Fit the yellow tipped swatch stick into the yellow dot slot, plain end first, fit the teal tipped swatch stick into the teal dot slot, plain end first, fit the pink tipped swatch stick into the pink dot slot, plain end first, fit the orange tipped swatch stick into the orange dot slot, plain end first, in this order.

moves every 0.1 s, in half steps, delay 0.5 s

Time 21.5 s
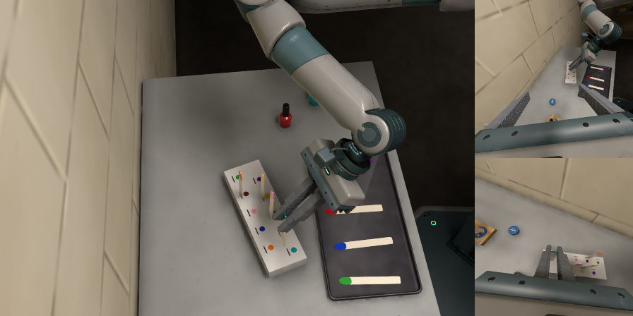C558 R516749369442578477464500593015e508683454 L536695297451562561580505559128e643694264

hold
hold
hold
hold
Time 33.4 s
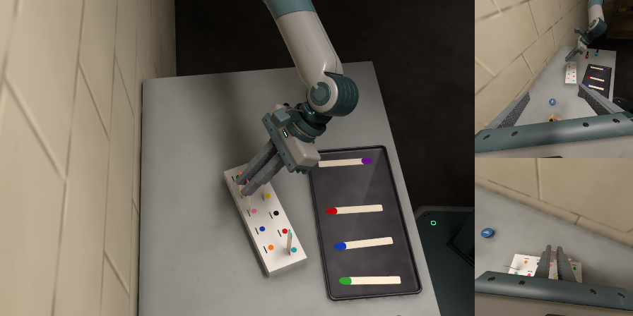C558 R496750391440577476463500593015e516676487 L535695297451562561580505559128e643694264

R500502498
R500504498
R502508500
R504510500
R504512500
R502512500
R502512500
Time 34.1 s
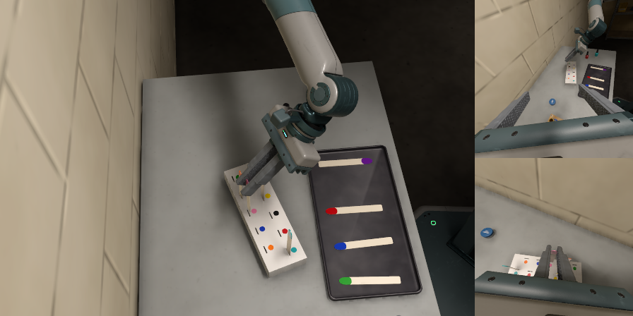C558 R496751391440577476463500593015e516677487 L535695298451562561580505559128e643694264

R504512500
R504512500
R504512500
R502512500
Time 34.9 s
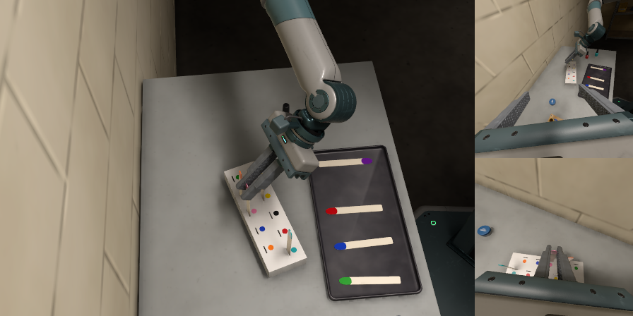C558 R496756391440577476463500593015e516679486 L535695298451562561580505559128e643694264

R502510500
R502508500
hold
hold
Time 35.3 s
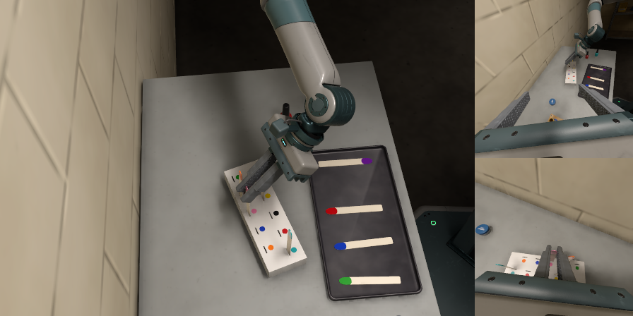C558 R496758391440577476463500593015e516680486 L535695298451562561580505559128e643694264

hold
R504498500500500500515
hold
hold
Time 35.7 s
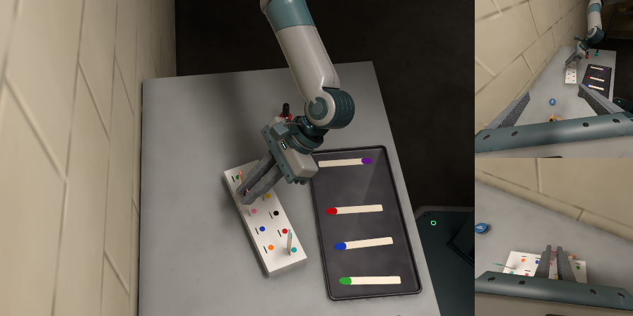C558 R496760391440577476463500593015e516681486 L535695298451562561580505559128e643694264

hold
hold
hold
R506484500
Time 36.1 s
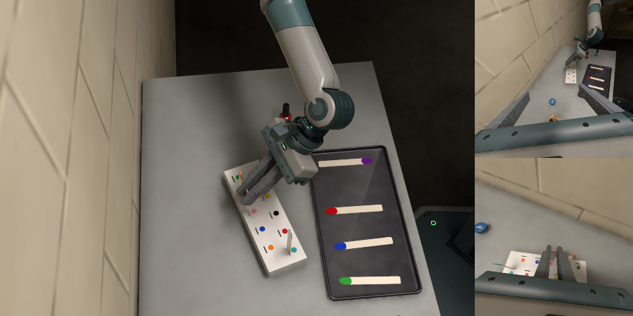C558 R496760391440577476463500593030e516681486 L535695298451562561580505559128e643694264

R510468502
R518444506
R522430511
R518432518
R509444528
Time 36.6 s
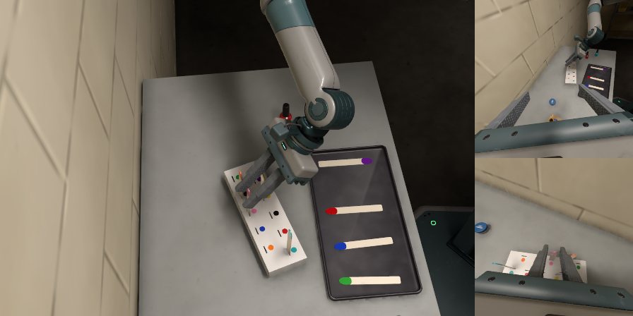C558 R496760391441577476463500593030e516681486 L535695298451562561580505559128e643694264

R497464544
R489482552
R483498550
R485508538
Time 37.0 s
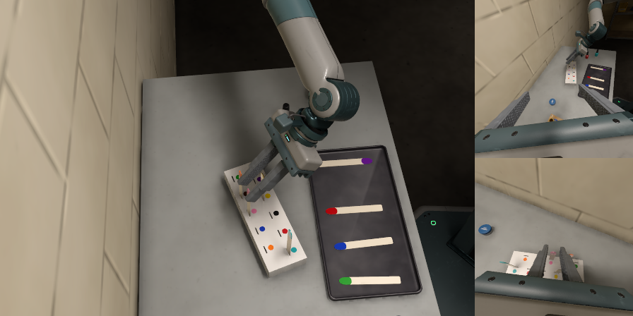C558 R499750393440577476463501593030e517677489 L535695298451562561580505559128e643694264

R489514520
R494514506
hold
R500504500
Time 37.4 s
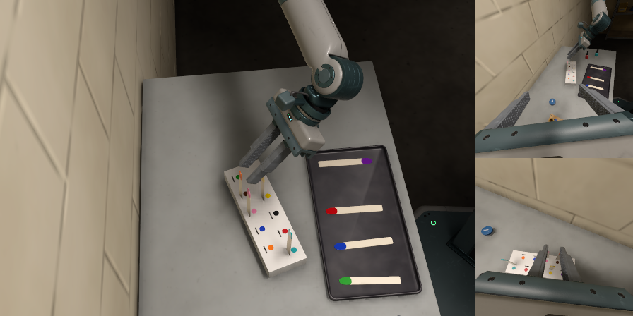C558 R497746400440577476463500593030e522673498 L535695298451562561580505559128e643694264

hold
hold
hold
hold
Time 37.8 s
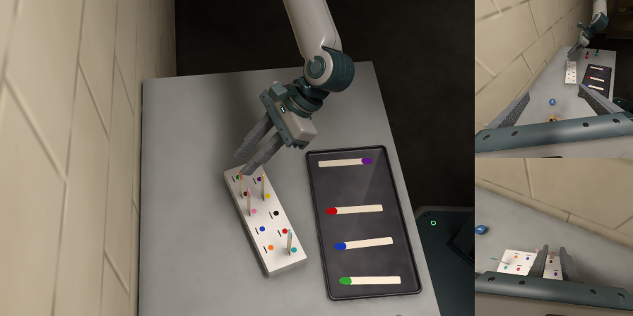C558 R495748403440577476463500593030e523673500 L535695298451562561580505559128e643694264

hold
hold
hold
R504496498
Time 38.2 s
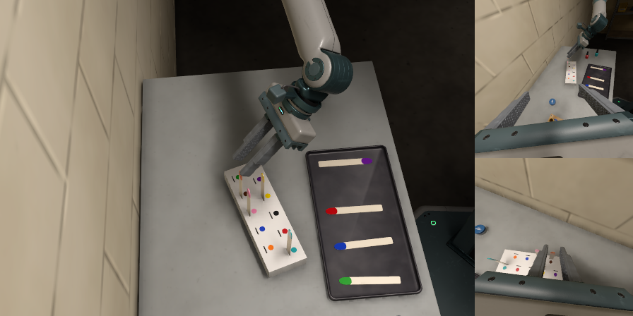C558 R495749403440577476463500593030e523673501 L535695298451562561580505559128e643694264

Re492496488
hold
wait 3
R500508500
R498520498
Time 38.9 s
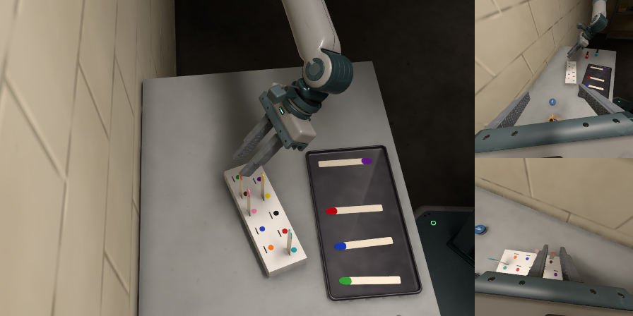C558 R495749403440577476463500593030e523673500 L535695298451562561580505559128e643694264

R494538496
R490548494
R490548496
R490540496
R494526498
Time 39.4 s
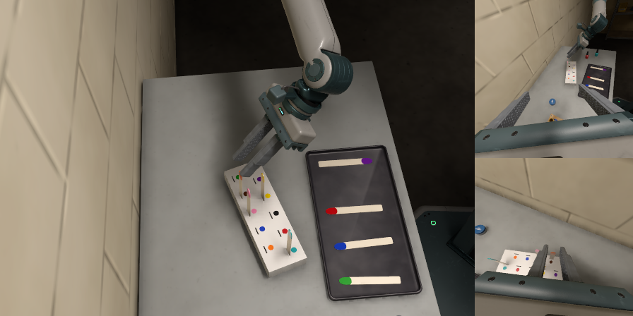C558 R494751403440577476463500593030e523674500 L536695298451562561580505559128e643694264

Re492502486
hold
hold
hold
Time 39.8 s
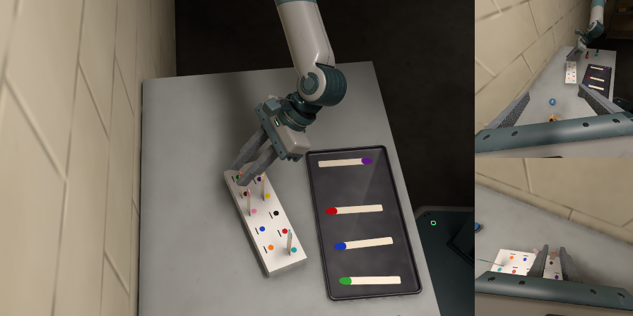C558 R492758402440577476463500593030e522677497 L535695297451562561580505559128e643694264

R502498500502500500470
hold
hold
R504498500
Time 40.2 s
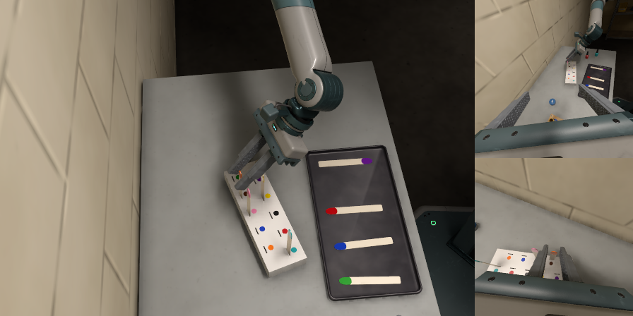C558 R492760402440577476463500593030e521677497 L536695298451562561580505559128e643694264

hold
hold
hold
hold
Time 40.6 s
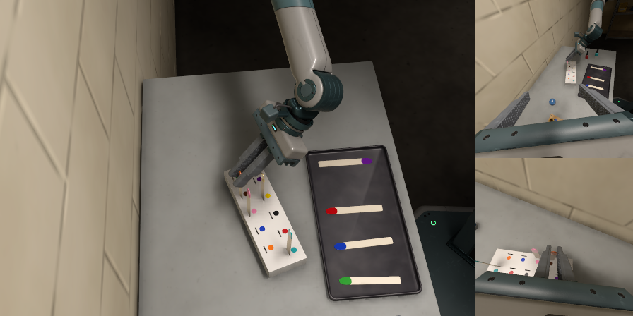C558 R492760402440577476463500593015e521677496 L535695298451562561580505559128e643694264

hold
R504498502
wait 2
R504486500
R504472500
R502456500
R502450500
R498446494
R490448486
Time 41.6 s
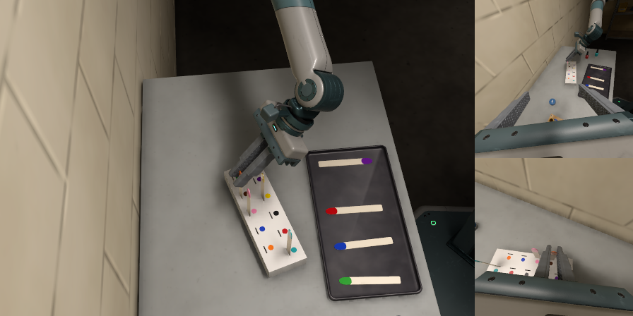C558 R492760402440577476463500593015e521677497 L535695298451562561580505559128e643694264

R477458469e483486476
R465470455500502498500
R465482443
R478488437
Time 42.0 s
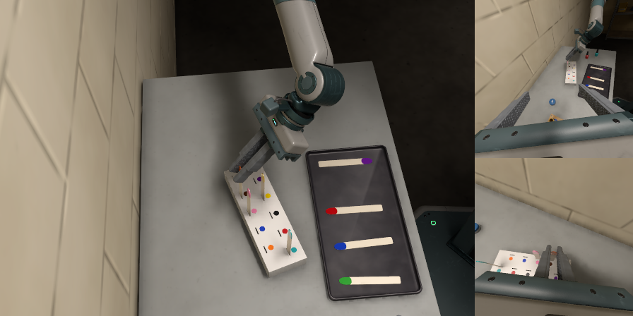C558 R492753402441577476463500593015e522675498 L536695298451562561580505559128e643694264

R504494436
R530496435
R558498430500500500500
R576500422e465520399
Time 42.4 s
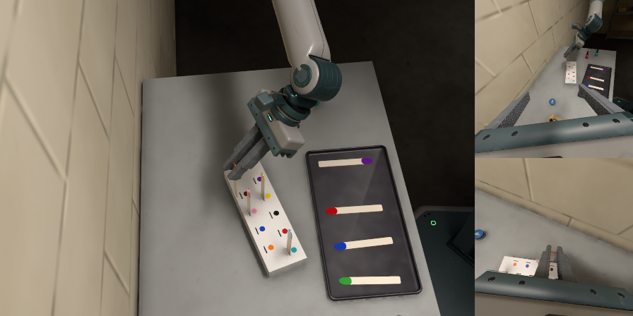C558 R488747397441577477463500593015e518673493 L536695298451562561580505559128e643694264

R582502422
R576506430502500498500
R559510448
R539514467
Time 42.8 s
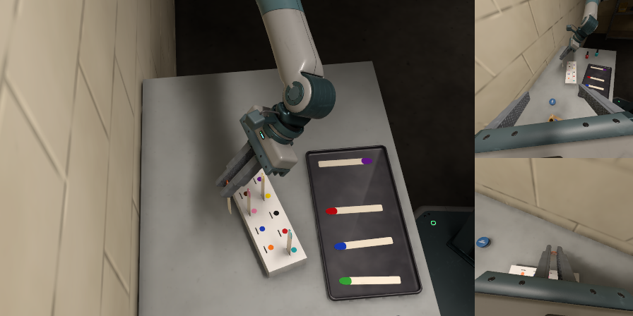C558 R489747384441578477464500593015e513676481 L535695298451562561580505559128e643694264

R522514485
R510512494
R504508498
hold
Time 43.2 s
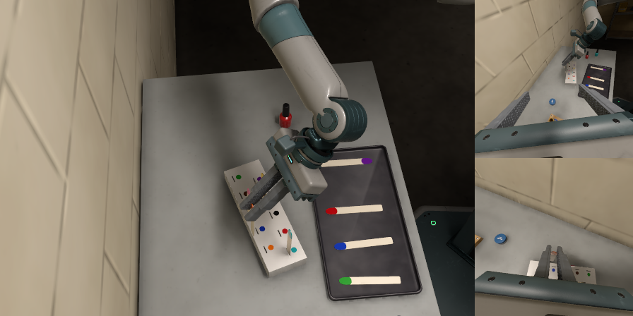C558 R501747373442578477464500593015e509680464 L536695297451562561580505559128e643694264

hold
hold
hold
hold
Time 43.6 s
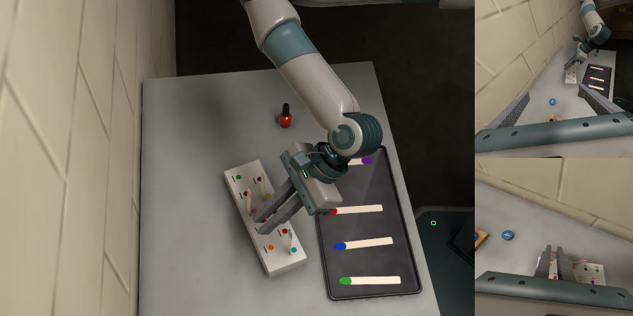C558 R505750370442578478464500593015e509682461 L536695298451562561580505559128e643694264

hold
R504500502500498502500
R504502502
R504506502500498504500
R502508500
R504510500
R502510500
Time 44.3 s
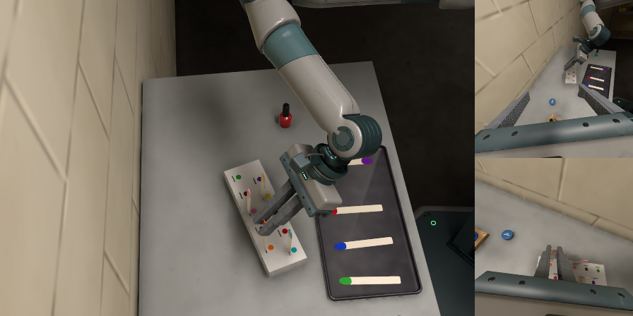C558 R504751370442578477463500593015e509682461 L536695297451562561580505559128e643694264

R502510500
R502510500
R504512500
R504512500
